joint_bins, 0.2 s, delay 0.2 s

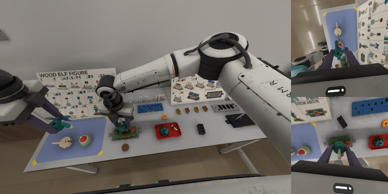R joints 98 -5 -110 86 -80 70 -78, 382 89 853, 0 0 -100, -23 -97 0, 55. L joints 112 75 -104 125 -81 93 -39, 354 323 966, 0 0 -100, 100 4 0, 48. Torso joints 350. Base. Head -5 48. Camera 149 -7 1317, 67 -6 -74, -9 -100 0

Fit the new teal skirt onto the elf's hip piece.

128 128 128 128 128 128 128 139 128 128 128 128 128 128 128 17 128 128 128 128 128 128
